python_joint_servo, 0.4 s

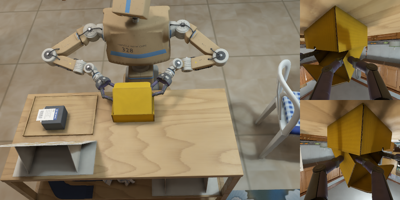R joints 64 65 -82 140 3 -35 -19, 437 -126 942, 73 65 -21, -66 75 0, 29, tips 0 -24 146, 0 21 147. L joints 76 53 -103 143 26 -50 -31, 432 93 946, 78 -60 -20, 61 79 1, 0, tips 0 2 143, 0 -11 148. Torso joints 369. Base. Camera 1354 117 2163, -59 -3 -81, 1 100 -4
right.servo_j([1.124, 1.126, -1.434, 2.447, 0.060, -0.603, -0.336])
right.gripper.move(0.029)
right.move_thumb(0.000, -0.024, 0.146)
right.move_index(0.000, 0.021, 0.147)
left.servo_j([1.331, 0.924, -1.804, 2.491, 0.448, -0.879, -0.548])
left.gripper.move(0.000)
left.move_thumb(0.000, 0.002, 0.143)
left.move_index(0.000, -0.011, 0.148)
torso.move(0.369)
base.move(0.000, 0.000, 0.000)

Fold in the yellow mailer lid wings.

right.servo_j([1.139, 1.161, -1.434, 2.443, 0.028, -0.518, -0.314])
right.gripper.move(0.025)
right.move_thumb(0.000, -0.020, 0.146)
left.servo_j([1.344, 0.925, -1.812, 2.487, 0.426, -0.867, -0.522])
left.move_thumb(0.000, -0.014, 0.136)
left.move_index(0.000, 0.033, 0.111)
